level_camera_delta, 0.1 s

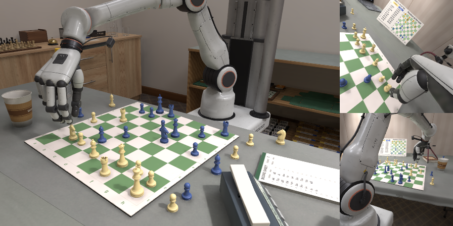R -296 326 766, 0 100 1, -25 1 -97, 28, tips 21 42 176, 34 91 178, 9 91 178, -14 57 94, -31 55 85. Base. Camera 415, 1 38 92, 100 -2 0

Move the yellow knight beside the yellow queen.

R501506501500500500500t500500500r500500500l500500500 B500500500
